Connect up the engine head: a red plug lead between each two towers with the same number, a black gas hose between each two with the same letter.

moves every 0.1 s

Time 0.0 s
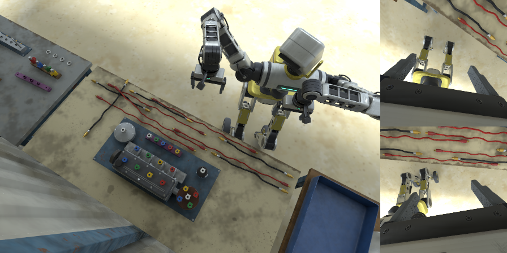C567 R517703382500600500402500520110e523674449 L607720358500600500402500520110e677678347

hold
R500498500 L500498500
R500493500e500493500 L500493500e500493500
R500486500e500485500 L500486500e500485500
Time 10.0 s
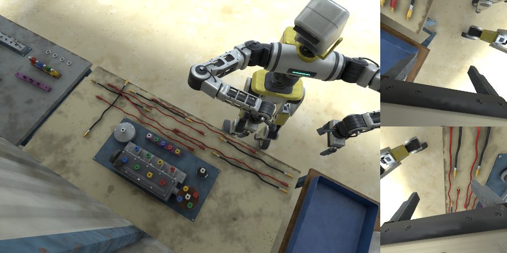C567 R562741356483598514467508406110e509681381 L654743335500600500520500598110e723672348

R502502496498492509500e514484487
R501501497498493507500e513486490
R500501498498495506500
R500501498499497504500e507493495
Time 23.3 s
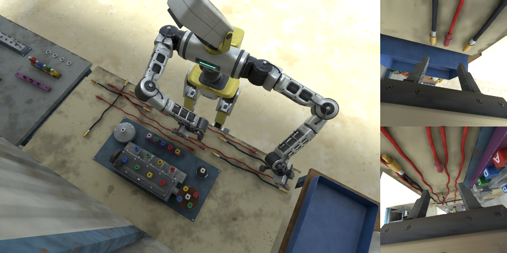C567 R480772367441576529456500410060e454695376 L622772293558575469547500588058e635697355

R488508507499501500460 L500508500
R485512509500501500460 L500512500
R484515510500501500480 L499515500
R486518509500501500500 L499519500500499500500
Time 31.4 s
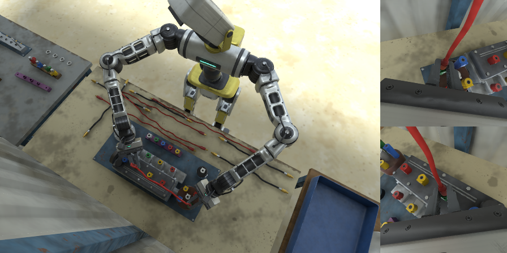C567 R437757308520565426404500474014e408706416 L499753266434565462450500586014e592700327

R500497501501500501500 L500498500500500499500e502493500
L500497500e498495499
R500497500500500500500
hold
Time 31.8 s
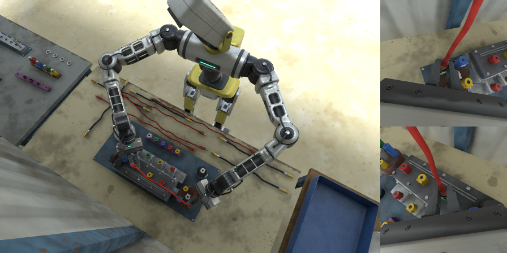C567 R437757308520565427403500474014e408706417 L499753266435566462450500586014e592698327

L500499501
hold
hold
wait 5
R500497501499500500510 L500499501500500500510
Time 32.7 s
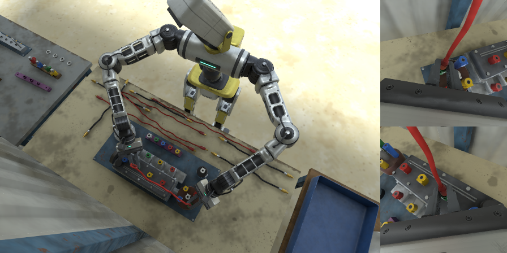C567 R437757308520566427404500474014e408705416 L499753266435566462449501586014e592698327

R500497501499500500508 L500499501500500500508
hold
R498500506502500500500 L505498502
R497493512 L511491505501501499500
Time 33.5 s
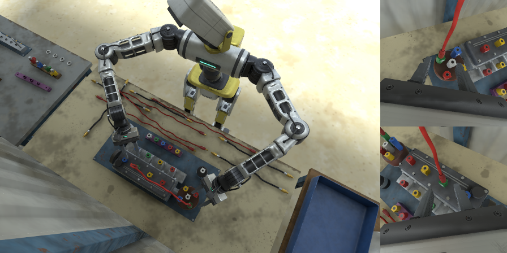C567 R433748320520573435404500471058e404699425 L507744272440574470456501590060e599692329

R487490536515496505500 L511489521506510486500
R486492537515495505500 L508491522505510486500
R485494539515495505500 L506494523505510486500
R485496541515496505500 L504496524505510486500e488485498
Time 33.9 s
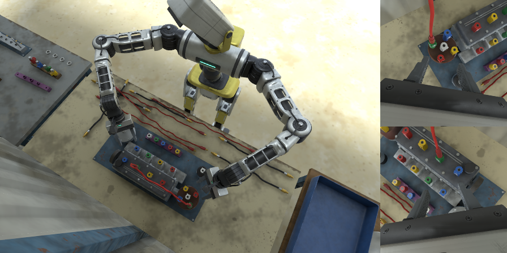C567 R427744336517587453407499464060e402694432 L511740281453587485471500596060e598687329

R484498541515496505500 L503498524504511485500
R483500542515496506500 L503499524503510485500
R483502542514496506500e499491515 L503502525503510485500
R483503542514495506500e499493516 L503503525502510485500
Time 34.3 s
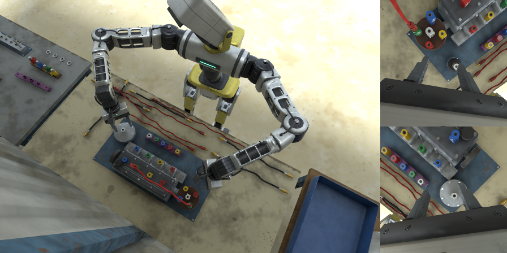C567 R420743354512596473409500459060e401691440 L513740292472596496486500599060e592682328

R483504542514495506500 L503505525502510485500
R483506543514496507500 L503506525501510485500
R483507543514496507500 L502508525500510485500
R483508543514496507500 L502510525500510485500
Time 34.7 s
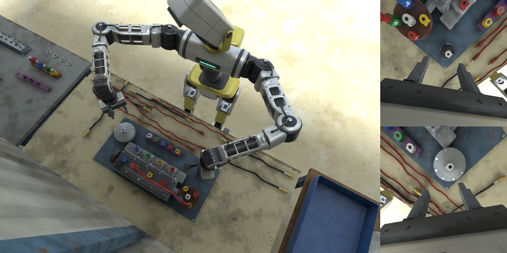C567 R412745373503600494412500453060e401691448 L514742303494600500501501600060e585679327

R482510542514496508500 L503511525500510485500
R483512542513496508500 L503512525499510485500e476494500
R483513542513496508500 L503514524498510485500e475494501
R483513542513495508500 L502515525497510485500
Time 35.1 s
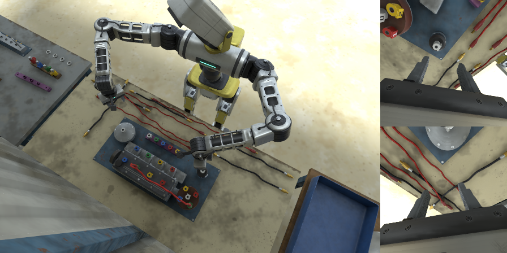C567 R404750391491599513415499447060e401692456 L515748314517599497517500599060e575677327

R483515542513495508500 L502516525497510485500
R483516542513496508500 L502518525497510485500
R483518542513496508500 L502520525496510486500
R483519542513496509500 L502521525495510486500
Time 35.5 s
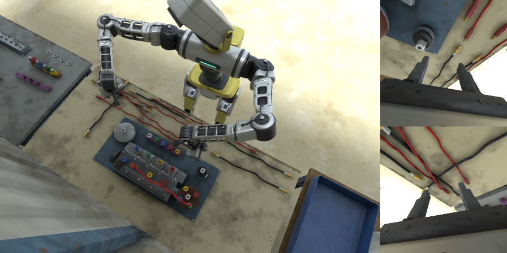C567 R397757410478592531419500441060e402695464 L516756325537592488531500595060e563678328

R483520542512496509500 L502522525495510486500
R483522542512496509500 L502524525494510487500
R484522540511496509500 L502525523494510488500e463513511
R486521535509496508500 L502523521495508489500
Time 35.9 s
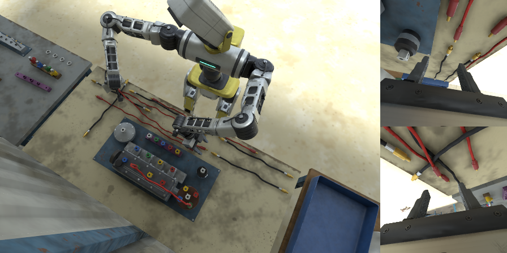C567 R389766428463582545423500437060e404697471 L517766335552581473546500589060e547683331

R489517527507497506500 L501518516496506492500
R493512518504499504500 L500514511497504495500
R497507509502500502500 L500508506
R499503503 L500503502
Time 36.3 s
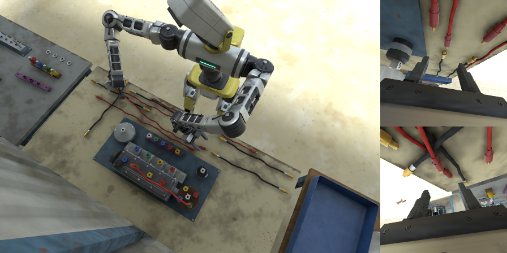C567 R386772436457576549424500435060e405698474 L517772341557575466551500586060e539688335

hold
hold
R500500499500499500463 L501501500500500500465
R503504497500497500500 L501505500500498500500
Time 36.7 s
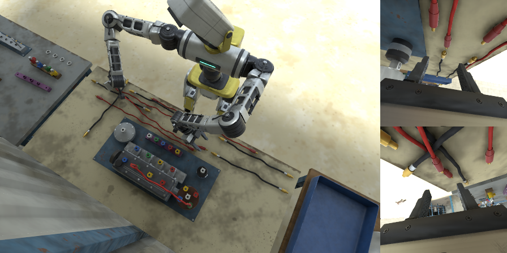C567 R386772436457576549425500434040e405698474 L517772341557575466551500586052e539688335

R505508494500494500500 L502511500500495500500
R506512493500493500500 L502516499500493500500
R506514493500494500500 L501519499500493500500
R505515494500495500500 L501520500500495500500
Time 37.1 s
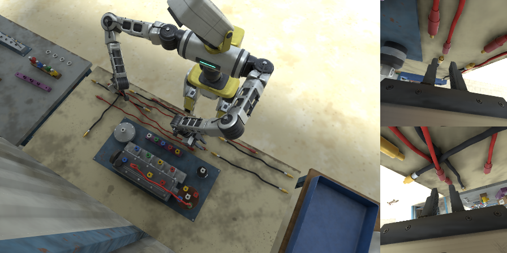C567 R388777434452575545431500428023e404699470 L518779340560575472543500590025e539694334

R503514496 L501519500500497500500
R501512499500498499500 L500516500
R501510500 L500513500500499501500
R501507500500500500500e498500494 L500510500
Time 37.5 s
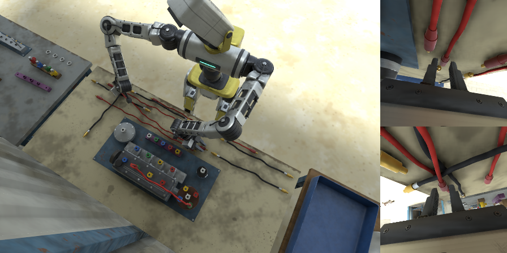C567 R389782433451576544434500425023e403700467 L518785341560575473541500591025e538699335

R500505499e498499494 L500506500
Re499499497 L499503500
hold
hold
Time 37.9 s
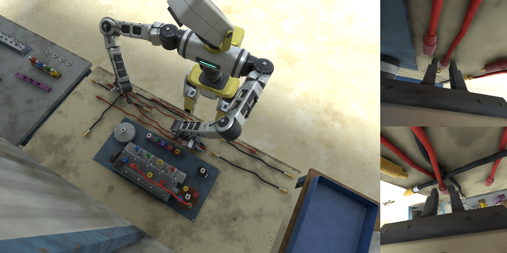C567 R389784433451576544433500426023e403700466 L518787340560575474540500592025e537700335

R500500500500500500477 L500502500500500500475
hold
hold
hold
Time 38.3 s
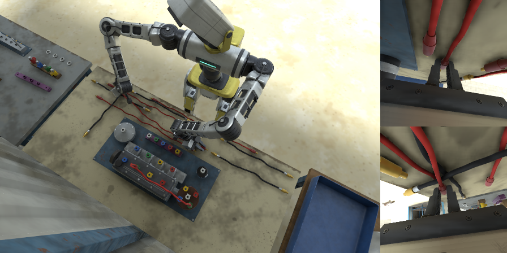C567 R389784433451576544433500426014e403700466 L518787341561575474540500592014e537700335

hold
hold
R501492499498500498500 L499493500502500504500e506488496
R504483497496500495500 L499482500503499507500
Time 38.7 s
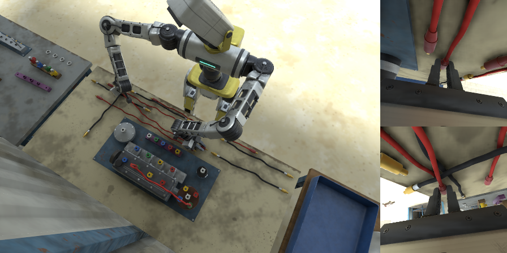C567 R390781432453577542433500426014e403699467 L518785340558578475540500592014e538699335

R507475494493501492500 L499471499504498510500
R509470490491502490500 L498465499505497512500
R511468487489503489500e511500526 L497463498506496514500
R513469484488503488500 L497464497507495515500e540473490
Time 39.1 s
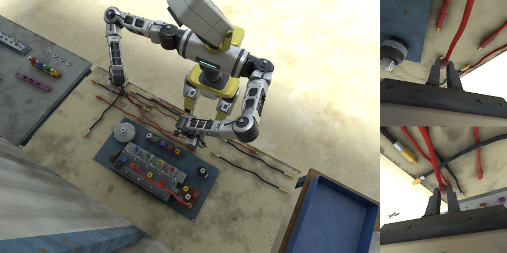C567 R393770429465587533431500427014e407697478 L517772340545587482536500593014e551687329

R515472481488503488500 L496467495506494516500e539477493
R515475479488504488500 L495470494505494516500e538482495
R516478477488504488500 L495474493505494516500
R516479476488504488500 L494476492505494516500
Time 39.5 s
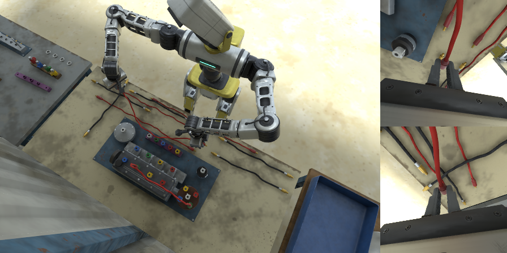C567 R400759420483597518428500431014e409697482 L515759338523597493528500596014e568679327

R516481474488504489500 L494479490504493516500
R516483471488504489500 L493480489504493516500
R517485469487505489500 L492482488504493516500
R517486467487505490500 L492484486503492516500
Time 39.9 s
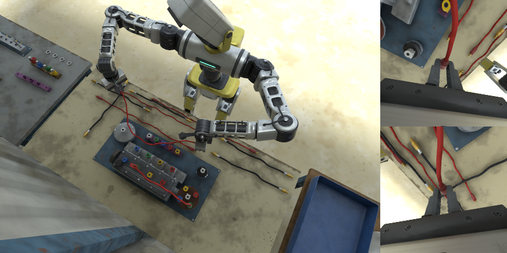C567 R408750406502600498422500437014e408697480 L512749332497600501516500599014e582678327

R517487465487505490500 L492486484502492516500
R517488463487505490500 L491487482502492515500
R516490460487506491500 L490489479501491515500e520505503
R515491458487506491500 L490490477500490516500e519504504
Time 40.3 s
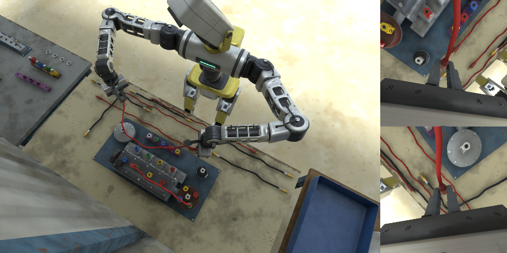C567 R416745389515596478418500443014e406695474 L508743324473596501503500600014e593680328

R514493456487506492500 L490491474500490516500
R513494453487506492500 L489492471499490515500
R512495450487506492500e494494474 L487494469499490514500
R510497449488506493500e494492470 L486496467498489514500
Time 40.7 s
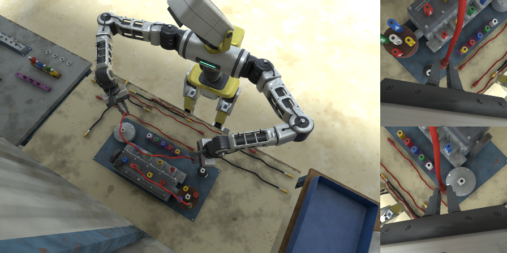C567 R421743368524588459413501451014e403693464 L503740311453588494487500599014e598684329

R507498447488507494500 L486498464497489514500
R505498446488508495500 L486499462497488513500
R503500446488507495500 L485499461497488512500e493505497
R501501446489507496500 L484501461497488511500
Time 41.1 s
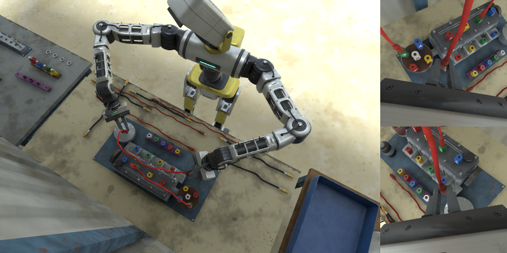C567 R424742345526577442408501460014e401691450 L496740294440577481470500595014e598688329

R499503447489508496500 L484503459496488510500
R497506448490508497500 L485505459496489510500
R495508453492507498500 L486507463496490508500
R494509461494505499500 L487510469497491506500
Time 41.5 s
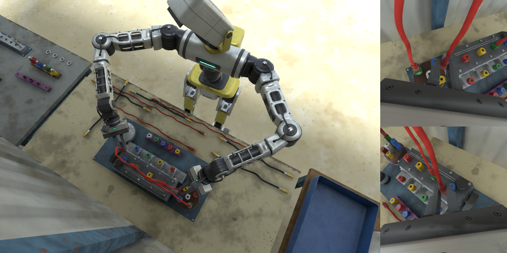C567 R423744325523569431405501469014e402694434 L491742279434569469457500590014e591692326

R494510473496504500500e505504478 L490510478498493504500
R495510484497503500500e503502487 L494509486499495502500
L497505494
R499502499
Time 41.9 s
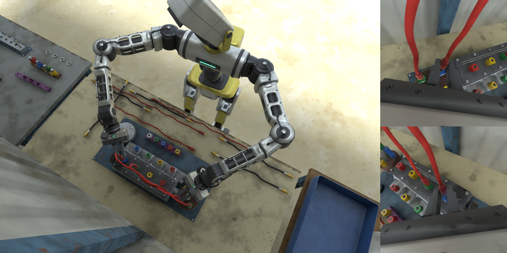C567 R421748317520565427404500473014e403695427 L488746272435565462450500586014e586695326

hold
hold
hold
hold
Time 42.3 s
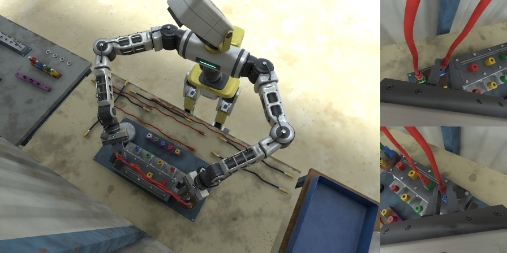C567 R421748317520565427404500473014e403695427 L488745272435566462450500587014e586695326

R499506501 L500505500
R498512501501500500500 L500510500500500499500e499501500
R498513500 L500512500e497501500
R499510500 L500510500
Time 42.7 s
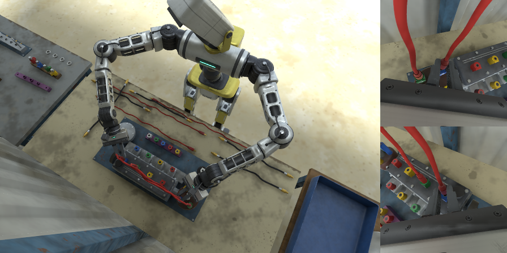C567 R420752317520566428404500473014e403697427 L487749272435566462450500587014e586696325

R500511500 L501512500
R500512500501500500500 L501513500501500499500
R500513501 L500510500
R500513501503500500500
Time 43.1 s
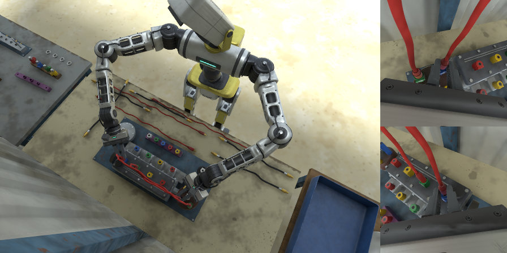C567 R420753317520565426404500474014e403698426 L488751272435566462450500587014e585697325

hold
L501508500
R500512501
R500502501502500500500
R500493501501500500500
R500491500498500500500
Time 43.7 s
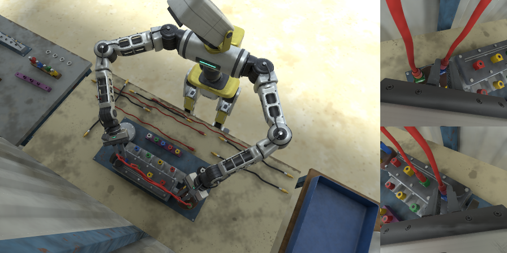C567 R420752317520565427404500474014e403698427 L488752272435566463450500587014e585698325

R501493498496500499500
R500500498496500499500
R500503499496500499500
R500506500497500499500
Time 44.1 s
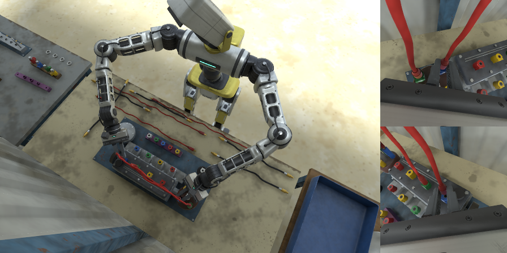C567 R421751317521561423404500474014e403699429 L488752272435566463450500587014e585698325

R500508499
R500511499501500500500
R500512500
R500513501502500500500
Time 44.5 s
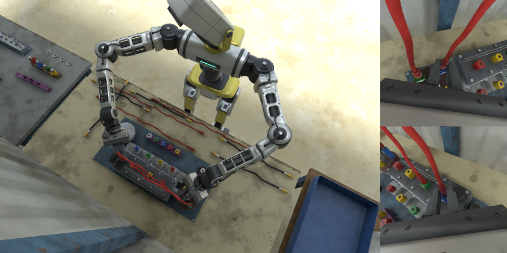C567 R421753317521559422404500474014e403701429 L488752272435566462450500587014e585698325

hold
hold
R500502501502500500500
R500493501501500500500
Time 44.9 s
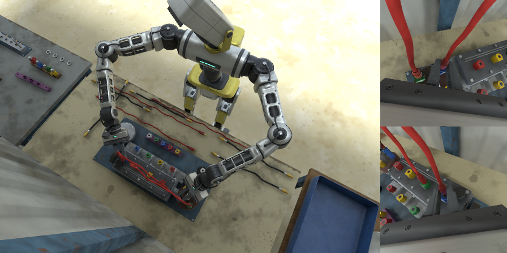C567 R421753317521559422404500474014e403701429 L488752272435566463450500587014e585698325

R500491501502500501500
R500493501504500501500e500488497
R500500501506500501500e501490494
R499503501506500502500
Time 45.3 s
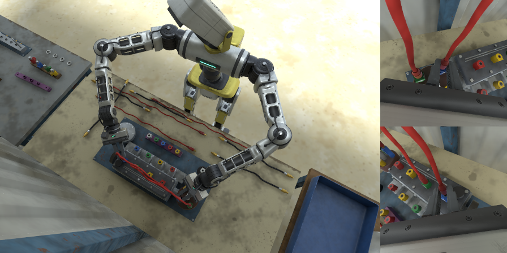C567 R421751318520564426404500474014e403697428 L488752272435566463450500587014e585698325

R500507501
R500508500
R500512500501500500500
R499512500502500500500
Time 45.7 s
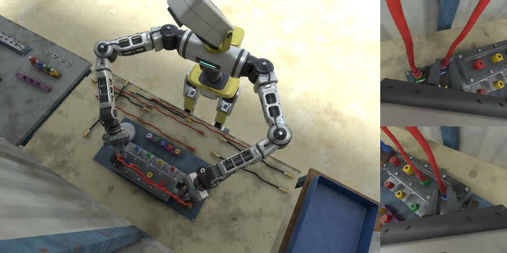C567 R420754318520566427404500474014e403698427 L488752272435566463450500587014e585698325

R499510501
hold
hold
hold
R499514501503500500500 L501513500501500498500
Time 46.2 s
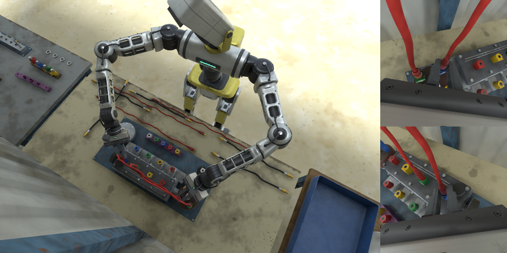C567 R420755318520566428404500474014e403699427 L488752272435566463450500587014e585698325

R499522502504500500500 L502521501502500497500
R499530503505500500500 L502530501503500495500
R499536503507500500500 L503537501504500494500
R498533504 L503534501504500494500
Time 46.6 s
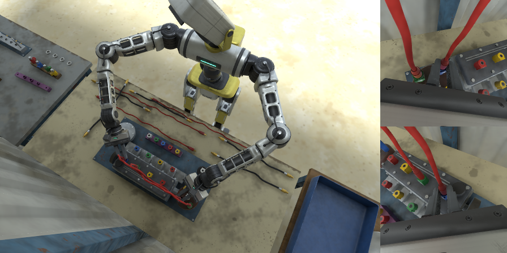C567 R421757318520565426403500474014e404701426 L488754272434565462450500587014e584700325

R498534504
hold
hold
R499516502506500501500 L502516500503500496500e500498500
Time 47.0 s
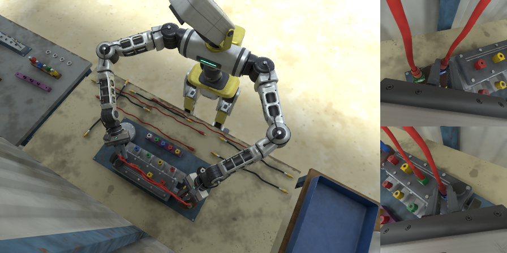C567 R421757318520564426403500474014e404701426 L488754272434565462450500587014e584700325

R500501501503500501500 L501501500501500498500e504492500
R500498501 L500497500500500499500e503494500
R500497501501500500500e500495499
hold
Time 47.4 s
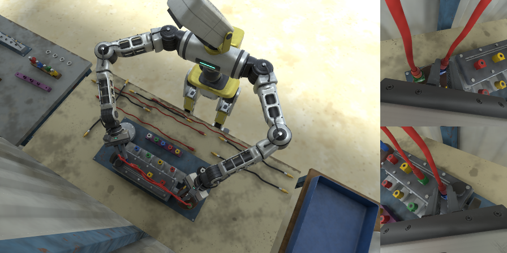C567 R421757318520566427403500474014e403700427 L488754272435566462450500587014e585698325

hold
R500499501 L500499501500500500500
hold
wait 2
R500499501500500500510 L500499501500500500510
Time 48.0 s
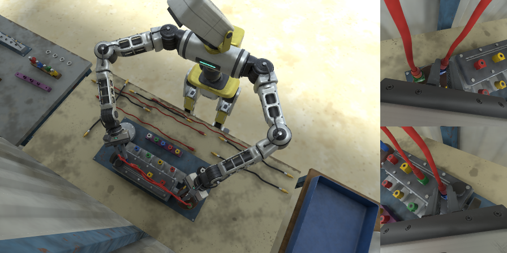C567 R421757318520566427403500474014e403699427 L488754272435566462450500587014e585698325

R500499501500500500508 L500499501500500500508
L501500501
R499495506 L506496503500500499500
R496488513502500501500 L513488507500501498500
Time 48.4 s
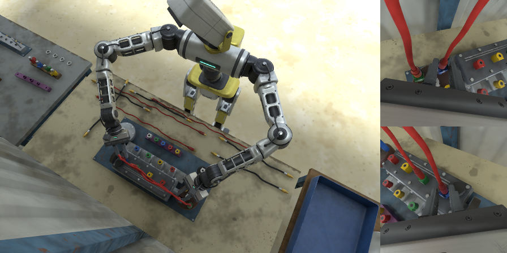C567 R421755319520566427403500474022e403698428 L488753273435566462450500587022e586697325

R491481523506502502500 L521481511502503495500
R487479529510504502538 L527479515505506491500
R481482531513506503500 L529482518507508488500
R476487531515507503500 L529486520507509486538
